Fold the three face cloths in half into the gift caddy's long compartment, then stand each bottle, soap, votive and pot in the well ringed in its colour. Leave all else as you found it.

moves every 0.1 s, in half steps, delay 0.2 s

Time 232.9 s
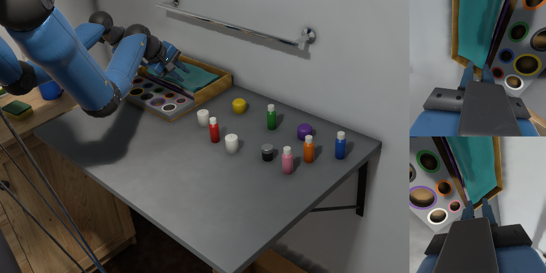C535 R460687604545580539567440544022e419645502 L425688639541582540446557438022e350651554

R547470414510534510500 L523470429486484501500
R552474411510534510500 L527474428486486501500
R553478412510532510503 L531478431487486499503
R553484417509532513500 L533484437487486499500
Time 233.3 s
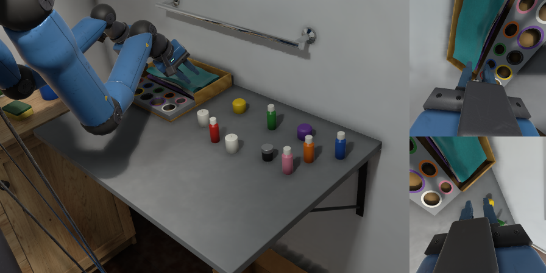C535 R469681586547581535581444520027e420650491 L429681624537586536455550426027e351652550

R554488421509532513500 L535490440487486499500
R558490426510532510500 L535492443487486499500
R563492427510532510503 L537494441486486501503
R569492428510532510500 L538494440486486501500
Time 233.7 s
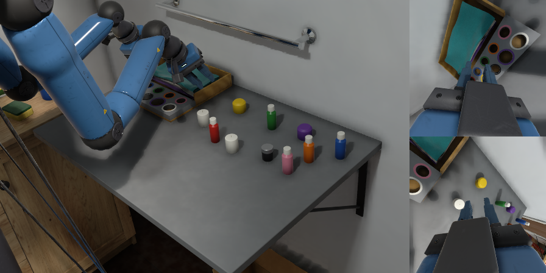C535 R481678568548583530587451496030e421653482 L437678610533589532464543417030e355651548

R576492428510532510500 L538494440487486499500
R580492430508532511500 L539494437487486499500
R581494431510532510503 L540494436487486499503
R585494433510532510500 L540494436487486499500
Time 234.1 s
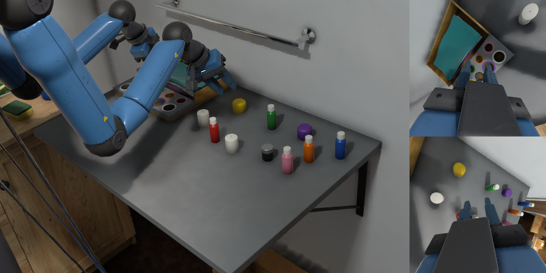C535 R498676553547585525587460471033e425654478 L445677597530592526473535410033e361649546

R588494437510532510500 L540496436486486498500
R589494438510532510500 L540496436486486498500
R588496441510530510503 L540498436487488499503
R588498444510532510500 L542498435487488499500
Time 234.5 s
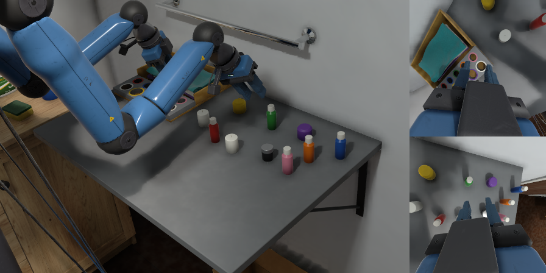C535 R517675538545587520580471448036e433652478 L454676583528594520484526405036e367647544

R585498446508532511500 L542498435487486499500
R581498451510532510500 L540498436487486499500
R579498455510532510503 L541500438486486501503
R578502461510532510500 L545500440486486501500
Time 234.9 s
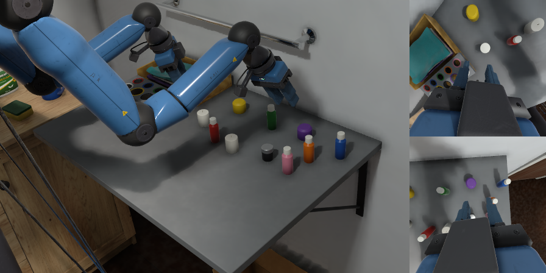C535 R536675527542589517567482428039e446647479 L464676568527595514494516402039e374644541

R577502467510532510500 L548500440487486499500
R572504473510528510500 L546502447489486498500
R564504479509524509500 L540502456489488498500
R550504484507520507500 L535502463492492499500
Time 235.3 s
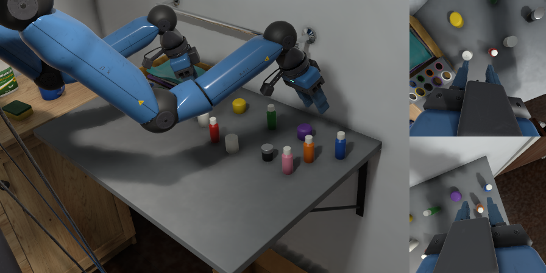C535 R553676519538591514549493413042e459640480 L474676555525596508505507400042e382639538

R541502488505518504503 L528502470492494499503
R530502493502514503500 L521500478494494499500
R521500495502508503500 L514500485497496500500
R510500497 L507500493497498500500
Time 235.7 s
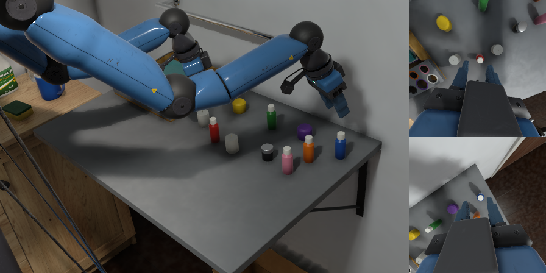C535 R563677516535593513537499407045e468633481 L480677549525597504511501401042e388635536

hold
hold
hold
hold
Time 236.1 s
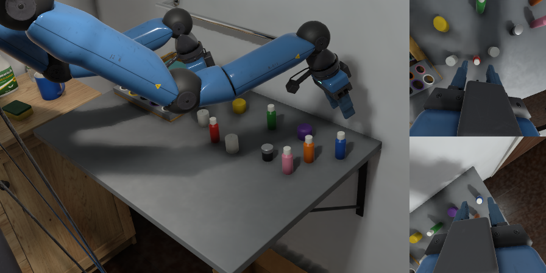C535 R564677516535593513535500407045e469632481 L481677548525597503512500401045e388634536

hold
L500502500
R500510500e500510500 L500510500e499512498
R500526500e500528500 L497526500e499528498
R500540500500502500500e500540500 L497540500e499540498
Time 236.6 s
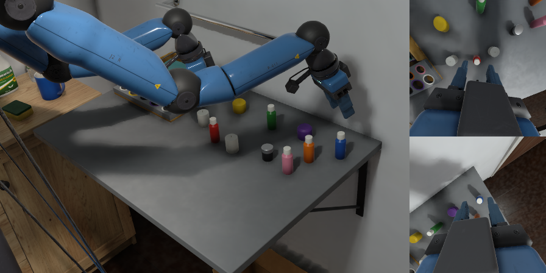C535 R564677516535593513536500407045e469633481 L482677548526597503512500401045e388635536

R500548500e499544498 L500548500e500542500
R500548500e499542498 L503548500e500542500
R500542500e499542498 L500542500e500542500
R499528498e500540500 L499528498e502540499
